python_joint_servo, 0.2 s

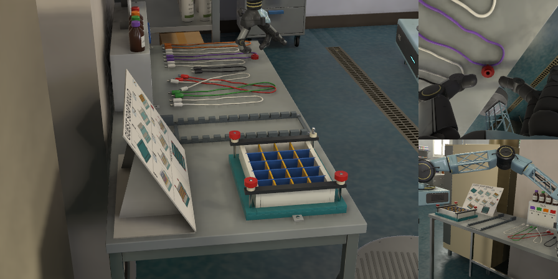R joints 28 74 -41 64 45 57 72, 618 -644 916, -4 -4 -100, -80 -60 5, 42, tips 0 -34 158, 30 125 157, 0 31 160, -30 124 158. Torso joints 663. Base. Camera 571 1829 1736, 9 -89 -44, -100 -9 -2
arm.servo_j([0.493, 1.286, -0.718, 1.122, 0.781, 0.992, 1.265])
arm.gripper.move(0.042)
arm.move_thumb(0.000, -0.034, 0.158)
arm.move_index(0.030, 0.125, 0.157)
arm.move_middle(0.000, 0.031, 0.160)
arm.move_ring(-0.030, 0.124, 0.158)
torso.move(0.663)
base.move(0.000, 0.000, 0.000)

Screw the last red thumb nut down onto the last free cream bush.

arm.servo_j([0.496, 1.293, -0.716, 1.114, 0.781, 0.991, 1.267])
arm.move_index(0.030, 0.124, 0.156)
arm.move_middle(0.000, 0.032, 0.160)
arm.move_ring(-0.030, 0.125, 0.157)
